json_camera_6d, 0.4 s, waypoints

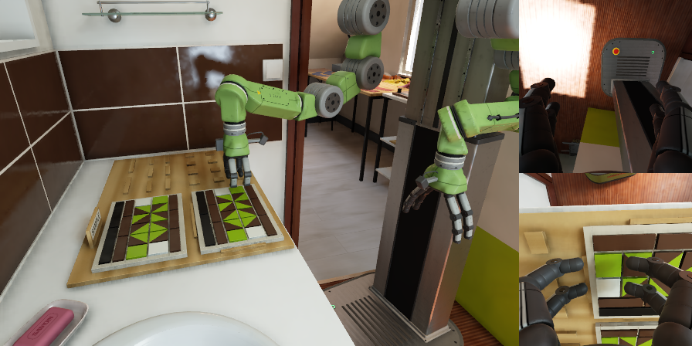R -64 28 942, 1 91 41, 25 39 -89, 48, tips 18 -33 130, 18 31 130, -18 31 130, -18 -32 130. L 436 117 819, 2 91 41, -41 -37 83, 126, tips 18 74 147, 18 -74 147, -18 -74 147, -18 74 147. Base. Camera 456, -2 -91 -41
{"right": {"position": [-0.064, 0.028, 0.942], "rotation": [0.969, -0.111, 0.222, 0.248, 0.392, -0.886], "gripper": 0.048, "thumb": [0.018, -0.033, 0.130], "index": [0.018, 0.031, 0.130], "middle": [-0.018, 0.031, 0.130], "ring": [-0.018, -0.032, 0.130]}, "left": {"position": [0.436, 0.117, 0.819], "rotation": [-0.911, 0.184, -0.369, -0.411, -0.368, 0.834], "gripper": 0.126, "thumb": [0.018, 0.074, 0.147], "index": [0.018, -0.074, 0.147], "middle": [-0.018, -0.074, 0.147], "ring": [-0.018, 0.074, 0.147]}, "base": [0.000, 0.000, 0.000]}

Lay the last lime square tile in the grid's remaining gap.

{"right": {"position": [-0.047, -0.062, 0.998], "rotation": [0.969, -0.119, 0.217, 0.247, 0.393, -0.886], "gripper": 0.048, "thumb": [0.018, -0.032, 0.130], "index": [0.018, 0.031, 0.130], "middle": [-0.018, 0.031, 0.130], "ring": [-0.018, -0.032, 0.130]}, "left": {"position": [0.437, 0.117, 0.819], "rotation": [-0.911, 0.183, -0.369, -0.411, -0.367, 0.834], "gripper": 0.126, "thumb": [0.018, 0.074, 0.147], "index": [0.018, -0.074, 0.147], "middle": [-0.018, -0.074, 0.147], "ring": [-0.018, 0.074, 0.147]}, "base": [0.000, 0.000, 0.000]}
